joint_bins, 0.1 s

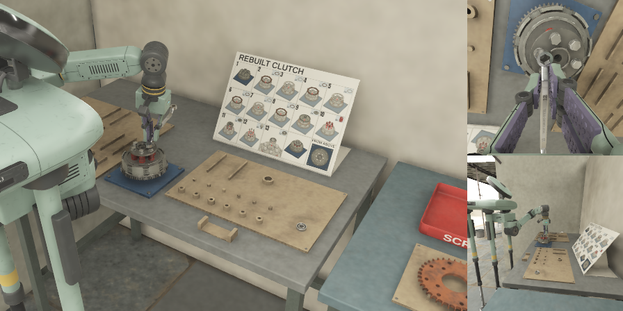R joints -77 113 63 122 64 104 105, 575 82 129, 4 16 -99, -40 91 13, 10. Torso joints 585. Base. Camera -301 -855 856, 68 50 -53, 61 -79 3

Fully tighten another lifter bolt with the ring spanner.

126 128 130 125 123 132 90 0 127 128 128 128
